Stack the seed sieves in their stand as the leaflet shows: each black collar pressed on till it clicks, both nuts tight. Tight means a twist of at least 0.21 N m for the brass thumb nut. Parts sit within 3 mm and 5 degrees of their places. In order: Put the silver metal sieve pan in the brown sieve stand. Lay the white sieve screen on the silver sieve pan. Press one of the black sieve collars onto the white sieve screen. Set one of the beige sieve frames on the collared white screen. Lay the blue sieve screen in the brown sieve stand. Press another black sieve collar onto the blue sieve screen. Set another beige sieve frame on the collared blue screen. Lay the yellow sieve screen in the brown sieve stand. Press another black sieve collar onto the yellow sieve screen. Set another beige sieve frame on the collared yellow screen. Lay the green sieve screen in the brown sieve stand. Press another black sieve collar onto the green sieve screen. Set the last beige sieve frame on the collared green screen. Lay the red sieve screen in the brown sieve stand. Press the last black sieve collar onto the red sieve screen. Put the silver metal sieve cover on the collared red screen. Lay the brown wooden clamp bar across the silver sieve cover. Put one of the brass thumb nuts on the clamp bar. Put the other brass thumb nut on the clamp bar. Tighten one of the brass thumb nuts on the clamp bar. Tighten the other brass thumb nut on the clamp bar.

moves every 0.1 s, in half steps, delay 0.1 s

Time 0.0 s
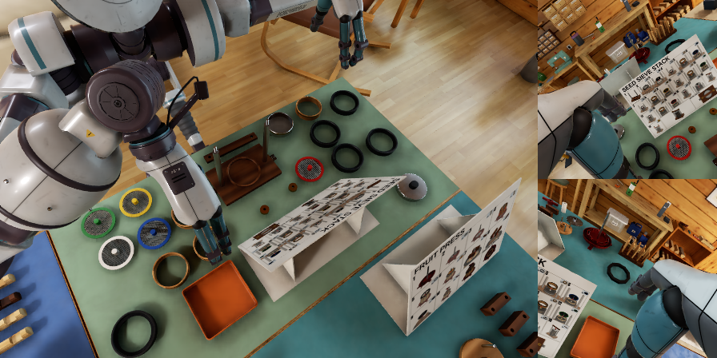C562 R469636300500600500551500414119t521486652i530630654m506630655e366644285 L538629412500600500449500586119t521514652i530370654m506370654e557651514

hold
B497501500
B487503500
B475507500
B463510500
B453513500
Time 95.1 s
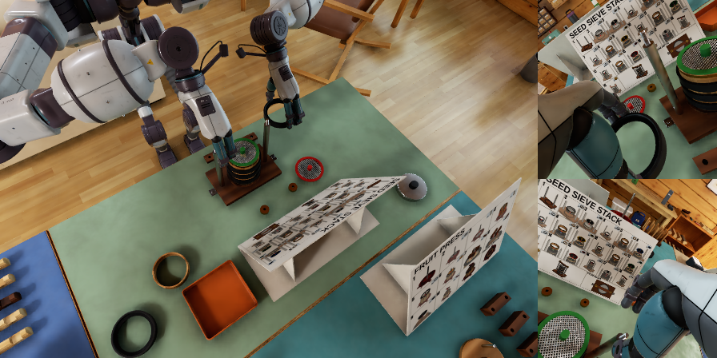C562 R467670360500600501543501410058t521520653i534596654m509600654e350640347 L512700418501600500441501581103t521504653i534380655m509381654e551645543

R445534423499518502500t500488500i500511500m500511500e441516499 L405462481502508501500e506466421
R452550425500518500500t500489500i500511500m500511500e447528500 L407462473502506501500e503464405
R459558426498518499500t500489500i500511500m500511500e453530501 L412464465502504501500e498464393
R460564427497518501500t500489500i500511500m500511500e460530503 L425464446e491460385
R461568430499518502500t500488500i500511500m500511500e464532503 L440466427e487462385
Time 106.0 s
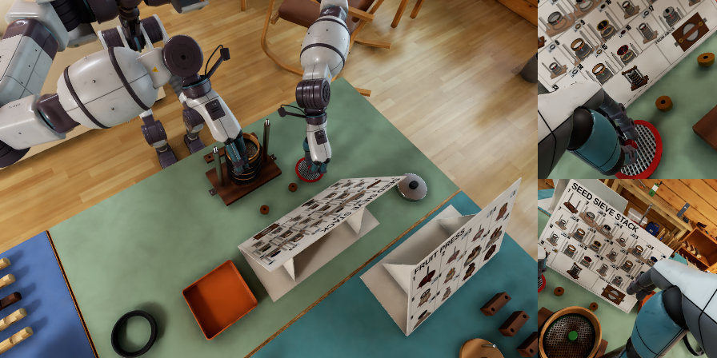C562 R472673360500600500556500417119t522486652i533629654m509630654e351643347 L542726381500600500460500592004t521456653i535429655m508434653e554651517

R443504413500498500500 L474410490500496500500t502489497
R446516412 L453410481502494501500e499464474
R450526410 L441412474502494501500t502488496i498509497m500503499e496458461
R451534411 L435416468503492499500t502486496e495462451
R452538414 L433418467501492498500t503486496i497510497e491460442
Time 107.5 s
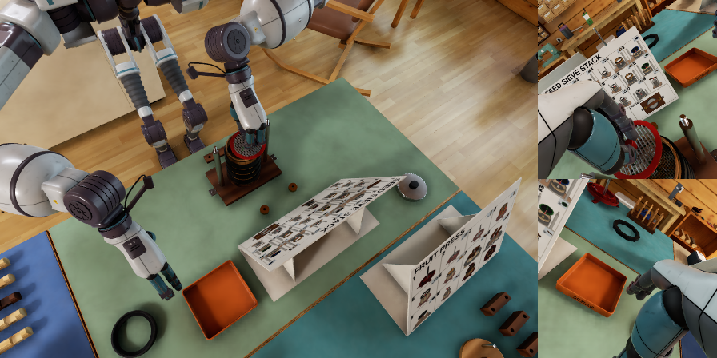C562 R434700289500600501556501417119t522486652i533628654m509630654e312657351 L487678373500600500442500582003t521455653i534429655m509435654e546626485

R458542415 Lt503488496i498510496m500501499
R458542415 Lt503490497i498510497
R458544415 Lt502491497i498509497m501500500
R458546415
R460548420
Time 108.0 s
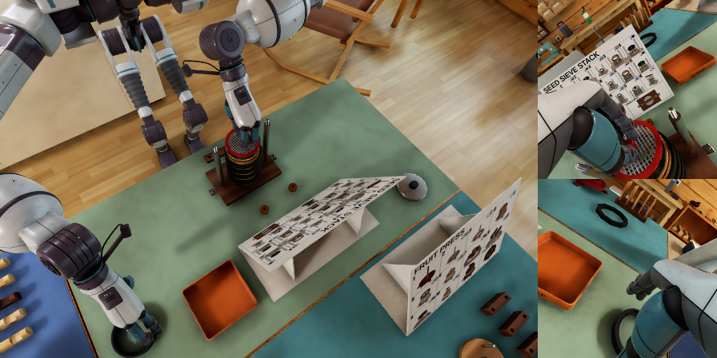C562 R422712266500600501555501417119t522486652i533628654m509630654e312662351 L484678375500600500442500582004t521455653i534428655m509434654e545625485

R471542438e518512496
R481532457
R489516478497502501500
hold
hold
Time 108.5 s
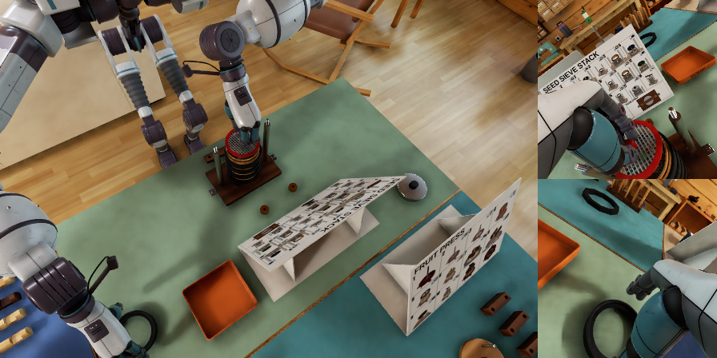C562 R416720253500600500554500416119t522486652i533628654m509630654e315666351 L484679375500600500442499582004t521455653i534428655m510434654e545625485

hold
hold
hold
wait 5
R502520501 L499514502t503490497i498510496m499500500
R503538502 L498526503
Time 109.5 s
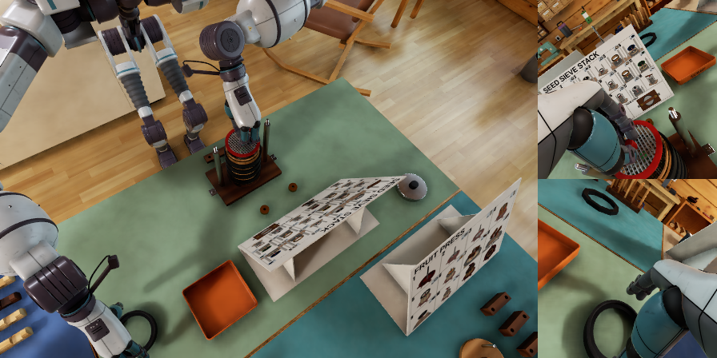C562 R416721253500600500554500416119t522486652i533628654m509630654e315666351 L484679375500600500442500582004t521455653i534429655m509434654e546626485

R502540501 L499526502
R500528500t500507501i500498500m500498500 L500518500
R500514500t500510501i500495500m500495500 L500512500
R502508501t499509501i501496500 L499508502
Ri501504499m500495500 L499506502
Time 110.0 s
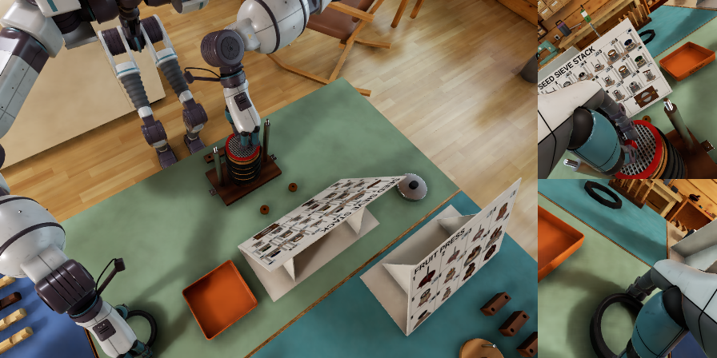C562 R416728253500600500554500416111t522493653i533622656m509627654e316669351 L484684375500600500442500582003t521455653i534429655m508434654e546628484

Rt500501501i501506498m500495500 L500506500
Rm500495500 L501506498
Rm500495500 L501506498t504489497i498511496
Rm500495500 L500504500m500501500
Rt500502500m500499500 Lt504488496
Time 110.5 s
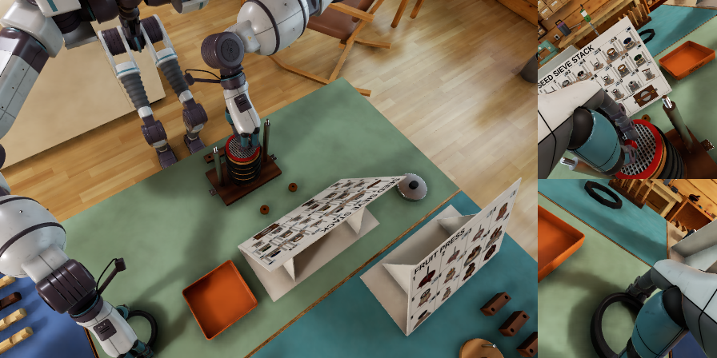C562 R417728253500600500554500416109t521493653i534623656m509620654e316669351 L484685375500600500442500582003t521455653i534429655m508434654e546629484

Rt500508501i500502499m500498500 Lt504486496i497511496
Rt500515502i500499500m500495500 Li497512496
Rt500517503i500497501m500493500 Lm500501500
hold
Rt500516502i500496501m500492500 Lt503489497i498509497
Rm500491500 L500500500t501496499i499503499
R500496500 Lt500501500i500499500m500499500
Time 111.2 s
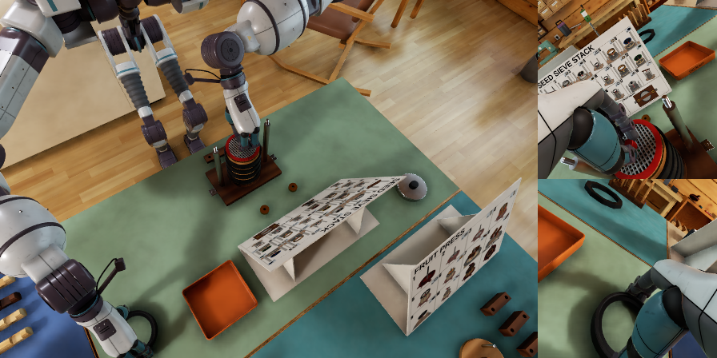C562 R416728253500600500554500416105t521496654i534623656m509620654e316669351 L484685375500600500442500582004t521456653i534429655m508435654e546629484

R501470503 L500498500
R506442510e496474495 Lt500501500i500499500m500498500
R524428534e493466496 L500498500i500499500m500498500
R542432560e492470498 Lt500503500i500497500m500496500
R554442576e497476498 L500498500t500506500i499493499m500489500
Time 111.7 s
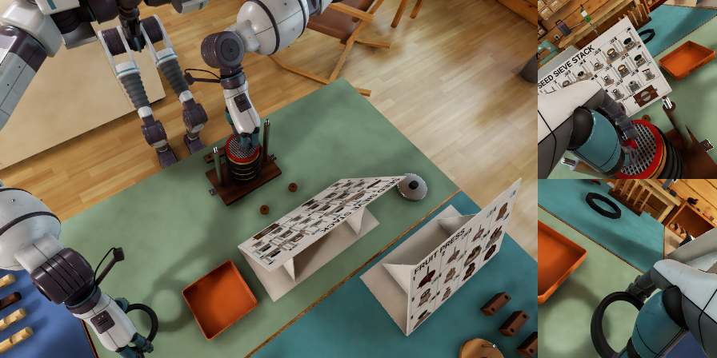C562 R420717259500600500554500416105t521497654i534623656m509620654e315665351 L484685375500600500442500582007t521457653i535426655m508433654e546629484

R558450581e504480497 L500494500t500501500i499499500m500492501
R561454583e512482495 L503472499t501502500i499498500m500493501
R561458583e514484496 L513454498500498500500t501505500i500497500m500495501
R563460584e522484494 L544462490t500509500i500493500m501492500
R564458582e529484493 L576484483500496500500t500511500i500490500m501490500e509498533
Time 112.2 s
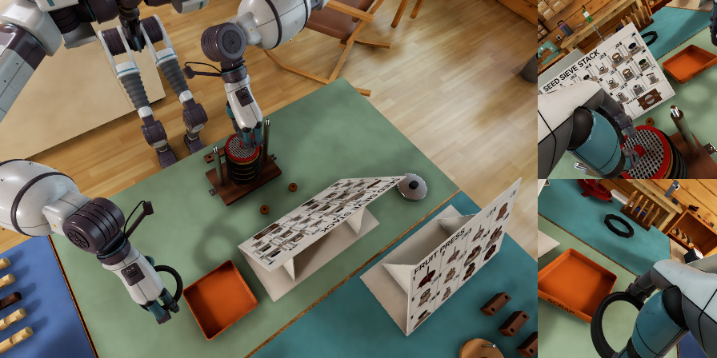C562 R436704281500600499554499416105t521497654i534623656m509620654e316660350 L486678375500600500442500581021t521463653i534421655m508422655e546627485

R568464584e536486493 L599500482t500509500i500491500m500490500e510508540
R569462582e542484491 L607506482498496499500t500505500m500494500e514516540
R567462581502502501500e546484491 L609512485498496499500e515522538
R566460583e550482493 L610514488498496499500e509520537
R566460583e550480493 L611518494e513520537
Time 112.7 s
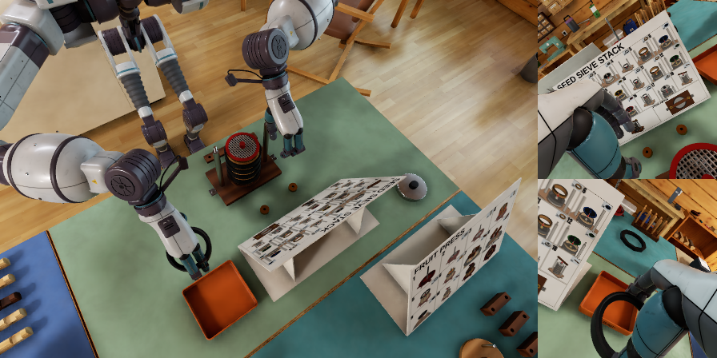C562 R456692306500600500553500415105t521497654i534623656m509620654e328654348 L517679370500600501438499579042t521473653i534411655m509411655e550630497

R566462583e556480495 L610520500e511522538
R565464585e559480497 L608522503498498499500e506520538
R564464586500500500500e561478498 L609522506e508518534
R560466589e560480499 L607526510e506520533
R557468591e565478502 L606528511e506522531
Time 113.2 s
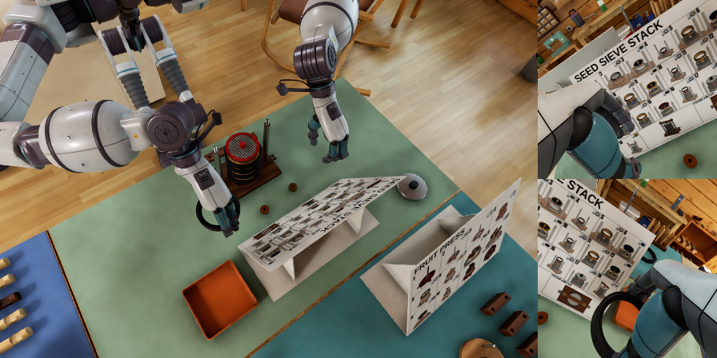C562 R471683327500600500553500415105t521497654i534623656m509620654e341650347 L544685371500600501438499578042t521473653i534411655m509411655e551634504

R554466592e560478504 L606528511e506520526
R549472596e563480506 L606530511e502518522
R542478601502498501500e558484507 L605534509498502499500e507518513
R534482604e555484508 L604534506e502518505
R518496607e544492507 L605536501498502499500e501518494
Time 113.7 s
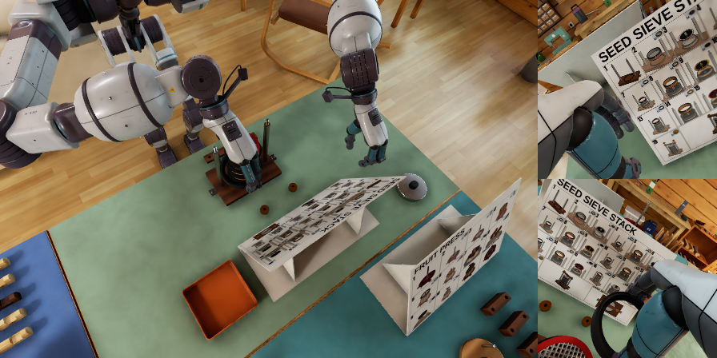C562 R484676354500600500554500416105t521497654i534623656m509620654e358644348 L573693374499600501438499579042t521473653i534411655m509411655e553639510

R503506605500498500500e537498507 L604536494
R490516584e519504504 L603538489499502497500
R482518556e504506500 L601540483499504497500
R487514527 L600544478
R496506507 L599546475498502499500
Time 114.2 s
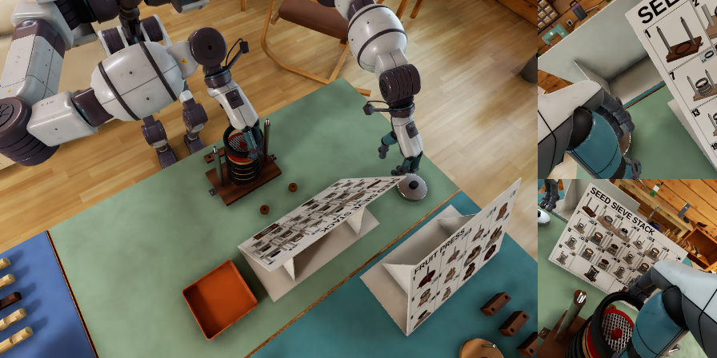C562 R483679376500600499555499416105t522497654i534623656m509620654e365644349 L602703372499600501441499581042t521473653i534411655m509411655e552644504

L597546474498502499500
L593548477
L577542481
L554534485
L528518491
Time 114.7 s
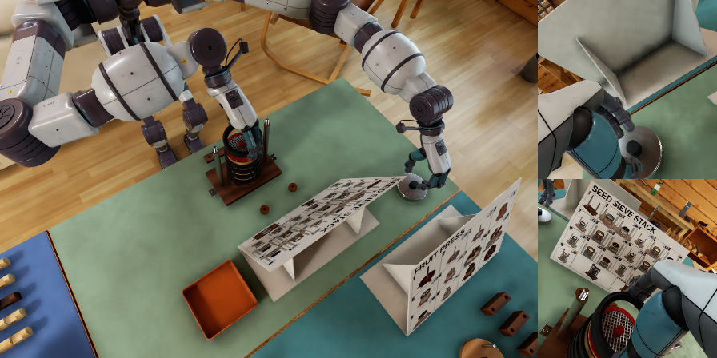C562 R483679376500600500555500416105t521497654i534623656m509620654e366644349 L626715367498600501442499581042t521473653i534411655m509411655e548654483

hold
hold
hold
hold
hold
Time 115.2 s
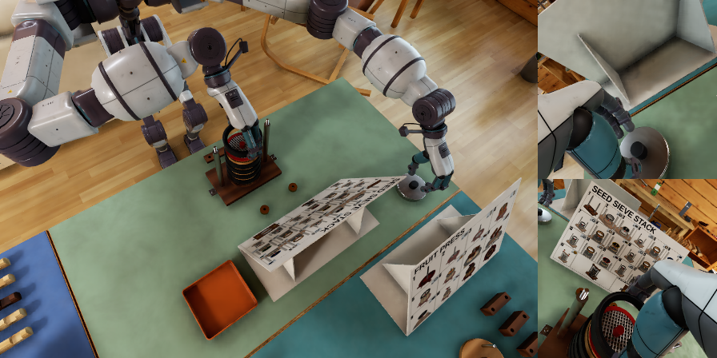C562 R483679376500600500555500416105t521497654i534623656m509620654e366644349 L628717366500600500442500581042t521473653i534411655m509411655e546655479

L499502497
hold
L501500498500502500500
hold
L498500499500500500500
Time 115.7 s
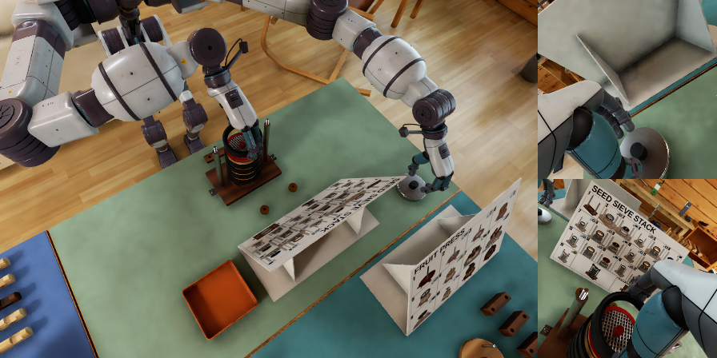C562 R483679376500600500555500416105t521497654i534623656m509620654e366644349 L628717365500600500442500582042t521473653i534411655m509411655e546656478

hold
R499510502 L500508500
R497526501 L499524497
R497534501 L499532497e497508494
R498524499 L499528497
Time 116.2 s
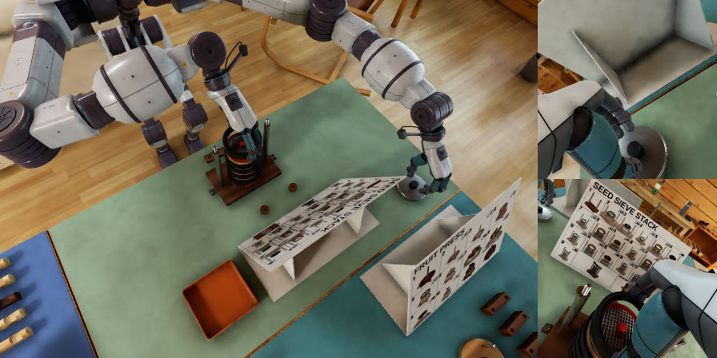C562 R483683376500600500555500416105t521497654i534623656m509620654e365646349 L627720365500600500442500582042t521473653i534411655m509411655e546657478

R498514499 L500518500t500496500i500504500m500504500
R499514502t499514502 L501514503t500494500i500506500m500505500
R500514500 Lm500505500
R500512500 Lt500495500i500506500m500505500
R500510500 Lt500496500i500506500m500505500
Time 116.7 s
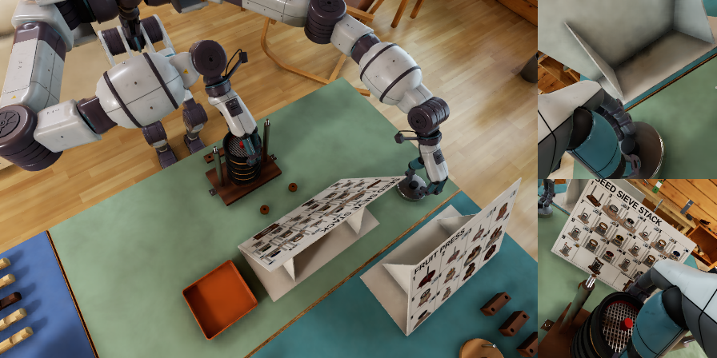C562 R483687376500600500555500416105t521496654i534623656m509620654e365649349 L628724365500600500442500581031t521468653i534416655m509416655e545658477

R500508500 Lt500496500i500506500m500505500
R500508500 Lt500496500i500506500m500505500
L500502500t500496500i500506500m500505500
Lt500499500i500506500m500505500
Lt500501500i500501500m500505500
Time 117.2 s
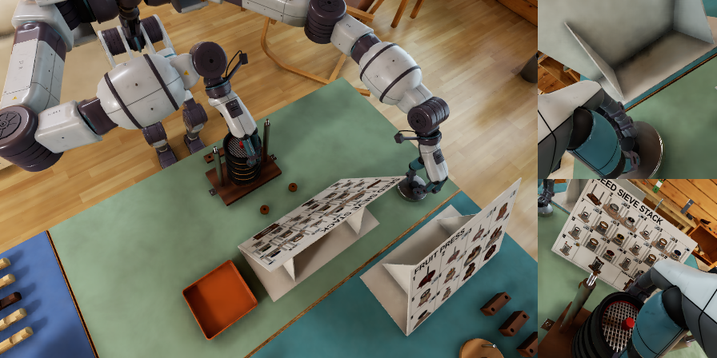C562 R483688376500600500555500416105t521496654i534623656m509620654e365650349 L628724365500600500442500582019t521464654i534424655m509424655e545658477

Lm500506500
Lt501492499i499505499m500502499
Lt501486497i499508498m500503498
Lt501485497
Li499508498m499505498
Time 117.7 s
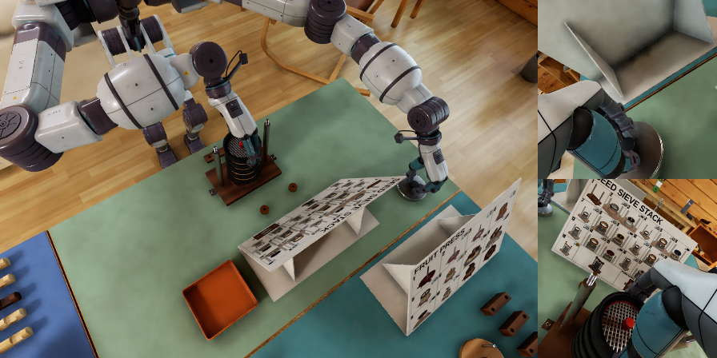C562 R483688376500600500555500416105t521496654i534623656m509620654e365650349 L628724365500600500442500581017t521463654i534426655m509426655e545658477

L502502501
hold
Li498508497
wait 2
Rt500507501i500498501m500495501 L497472501
R500504500t500501500i500499500m500499500 L489442503
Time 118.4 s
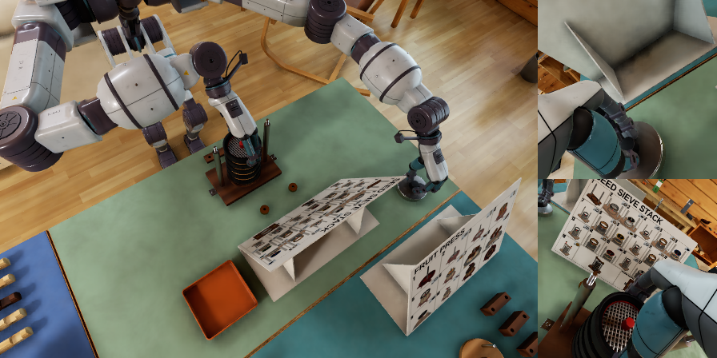C562 R483688376500600500555500416105t521496654i534623656m509620654e365650349 L628724365500600500442500581016t521463654i534427655m508427654e545658477

R498502499t500499500i500501500m500501500 L466426511t502486496
Rm500501500 L439430519e524454580
R499502502t500500501m500502500 L420438524t502484496i498509497m500505498e523454586
R499500502i500502500m500502500 L410446525t502483495i498510496m500506497e518464579
Rt500496499i500502499m500506500 L407452523i498511496e513474567
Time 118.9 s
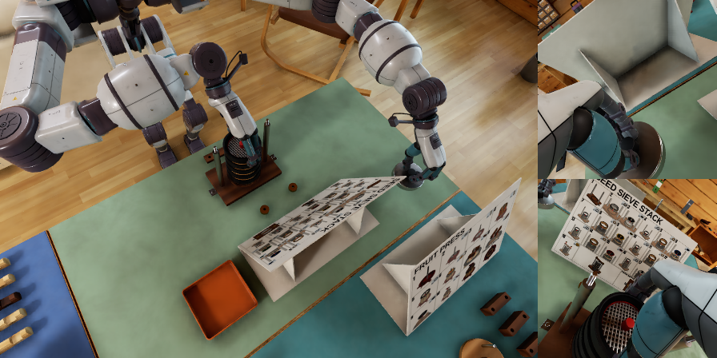C562 R483688376500600500555500416109t521493654i534624656m509621654e365650349 L616707369501600500442501581016t521463653i534426655m508427655e551648493

R501494498t501494498i500504499m500509500 L404458520e508476559
R501468498t501493498i500505499m500507500e502478501 L401460518e507478550
R497440498t501496499e497462501 L400460515e505480540
R474430490500498500500e474462497 L400460511e500480528
R448438478500494500500t500507501i500498500m500498500e442472493 L400462506e503482515
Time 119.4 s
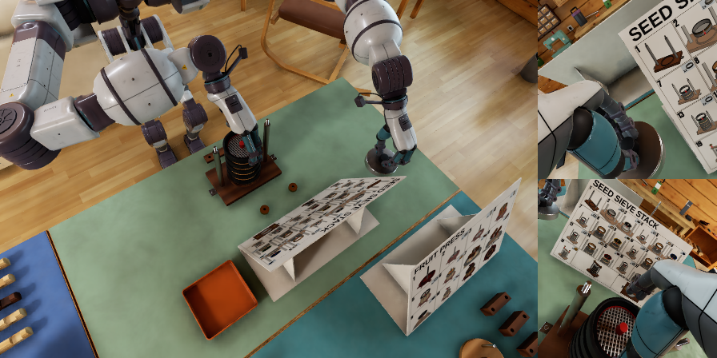C562 R483681376500600500555500416119t522486652i534628654m509630654e365646349 L590696374501600499442501581015t521462653i534427655m509427654e553642509

R425450462500492500500t500510501i500496500m500494500e412484490 L400464499502498501500e502482505
R412466453502492501500t499512501i500493500m500491500e395492491 L396464492e501482494
R409480446502490501500t499510500i500494498m500490500 L397466488503498504500e498482483
R408494444500490500500t500510500i500496498m500489500 L399466487503498504500e496478479
R409508442500492500500t500511500i500495499m500489500 L400468485e495480472
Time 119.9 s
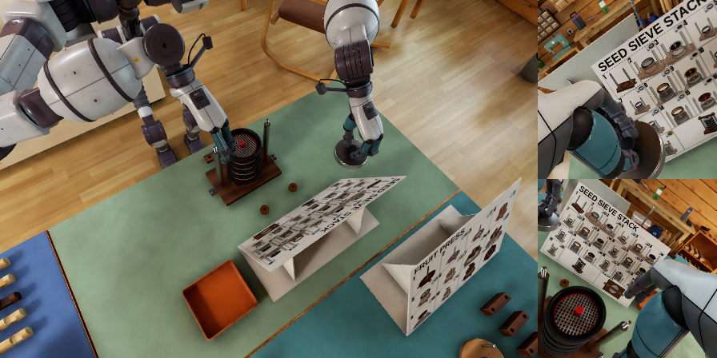C562 R463669366500600500561500421100t521499653i534617656m509622654e341642347 L563686374500600500440501580015t521462653i534427655m509427654e553637511

R410516440502492501500t500511500i500493500m500489500 L401468481502498501500e494476467
R411518438502490501500t500512500i500490500m500489500 L399470480
R411518438500490500500t500511500i500490500m500489500 L399470480
R410520440500492500500t500510500i500489500m500489500 L397474484e489476455
R413518442500492500500t500509500i500489500m500489500 L398476486e487474454
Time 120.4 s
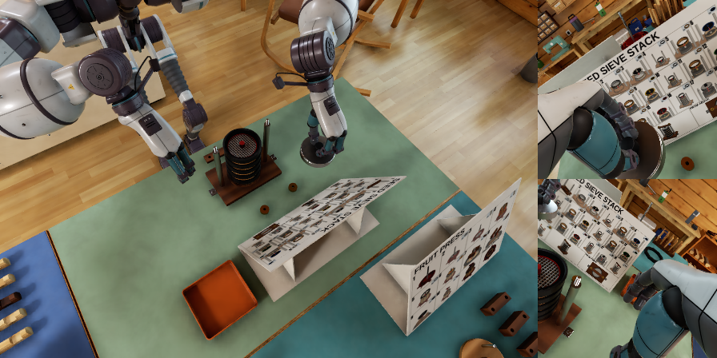C562 R438673350500600500568500426069t521516653i533606655m509604654e309648351 L536678369500600500439500579015t521462653i534427655m509427654e551632502

R426514452500494500500t500508500i500489500m500489500 L399478492t503483496e486474455
R445512463t500507500i500489500m500495500 L398478493500502500500e486478455
R472508480t500501500i500495500m500495500 L399484501500504500500e485480457
Rt500502500i500496500m500497500 L399490508502504501500e487480463
Rt500501500m500498500 L401494518e486478467
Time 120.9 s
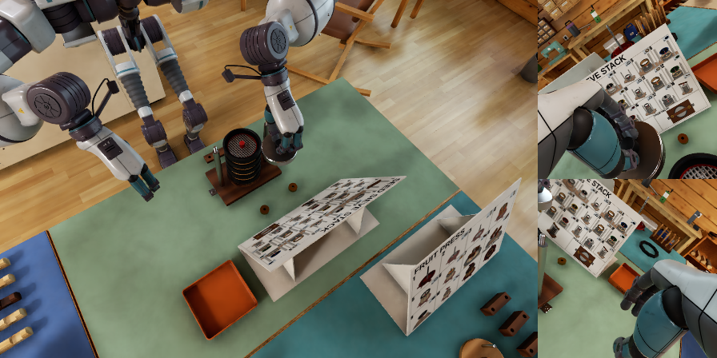C562 R421676338501600500571500429044t521527653i533590655m509591654e290651359 L507672367501600500440501580015t521462654i534427655m509427654e547625491

Rt501506499i500496499m500497499 L405496527502502501500
Rt500501500i500499500m500499500 L424502533
Rt500504500i500498500m500498500 L448504531500502500500
Rt500498501i500501501m500501501 L476506519
Ri500501500 L494502506
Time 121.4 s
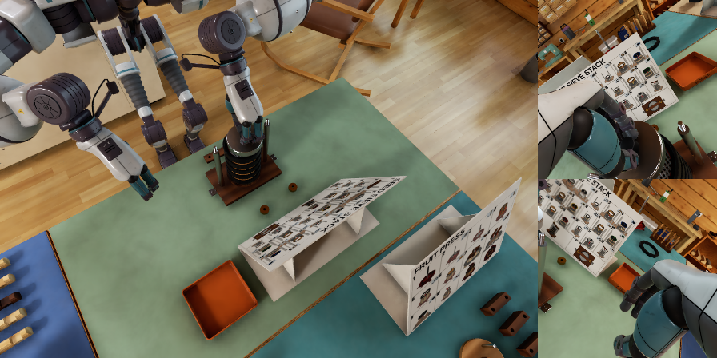C562 R421677338500600500571500429038t522529653i533588655m509588654e290651359 L485672374501600500442501581015t521462654i534427655m509427654e545622484

Rt500498500m500501500 L500500500
hold
L500500500502500501500
hold
L500506500t504482495m500506498
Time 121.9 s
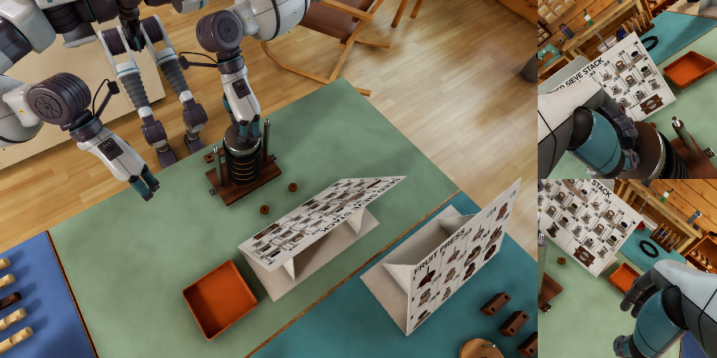C562 R421677338500600500571500429040t522528653i533588655m509588654e290651359 L484672375500600500442500581015t521462654i534427655m509427654e545622484

L499520502
L499524502e503508502
L500518500e502504501
L500512500e503500504
L499512502
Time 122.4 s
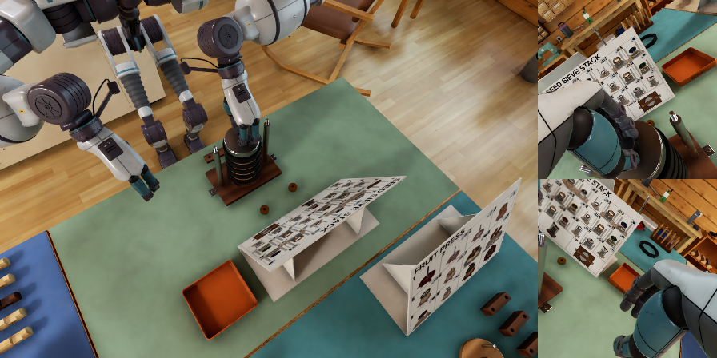C562 R421677338500600500571500429040t522528653i533588655m509589654e290651359 L484676375500600501442500581015t521462654i534427655m509427655e545623484

L500508500
L500508500
L500506500
L500506500
L500504500
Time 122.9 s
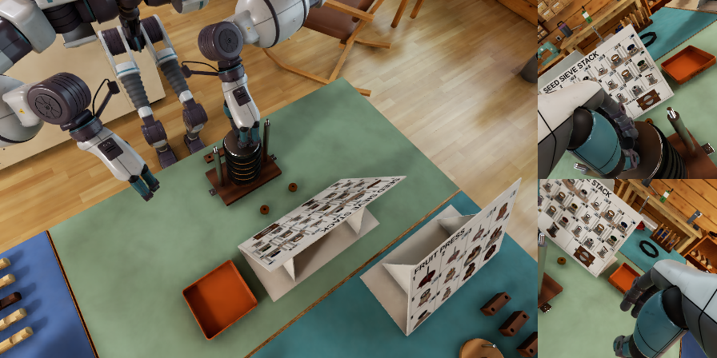C562 R421677338500600500571500429040t522528653i533588655m509589654e290651359 L484679375500600501442500581015t521462654i534427655m509427655e545624484

hold
hold
R512516527t500496500i500503500m500503500 Lt502491498i499506499m500503499
R524530555500504500500t500493500i500507500m500507500 L500498500t500501500i500501500m500501500
R534540574500506500500t500490500i500510500m500510500e536504486 Li500499500m500499500
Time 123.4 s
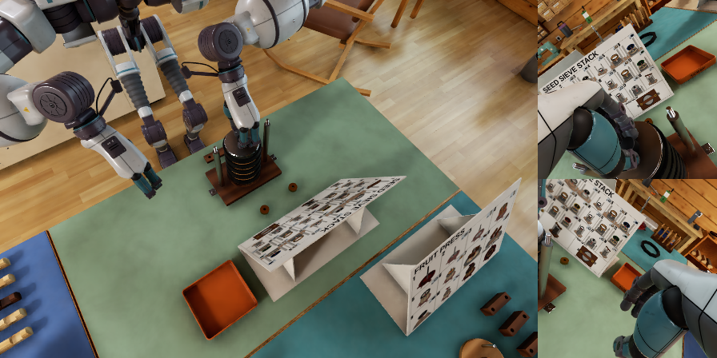C562 R423679342500600500570500429043t521526653i533590655m509590654e291652358 L484679375500600501442500581016t521463654i535426655m509427655e545625484

R539544582500508500500t500489500i500511500m500511500 L500498500
R539546586500508500500t500488500i500511500m500511500 Lt500500499i500499500m500499500
R537546585500506500500t500488500i500511500m500511500 L500498500t500501500i500499500m500498500
R537546585502506501500t500488500i500511500m500511500 Lt500504499i499495499m500494499
R537546585502506501500t500488500i500511500m500511500e578516479 L500492500t500501500i499496499m500496499
